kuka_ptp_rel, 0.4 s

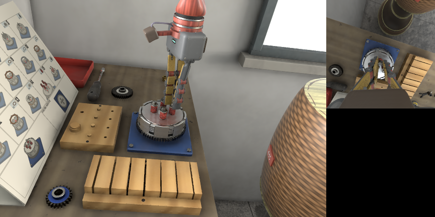R joints -1 5 39 107 1 29 147, 476 9 934, 0 1 -100, -54 84 0, 14. Torso joints 266. Base. Camera 432 551 1256, 11 -83 -55, -97 -20 12

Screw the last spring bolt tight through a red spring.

PTP_REL {A1 -0.01, A2 -0.56, A3 -0.39, A4 0.04, A5 -0.39, A6 1.17, A7 -41.68}
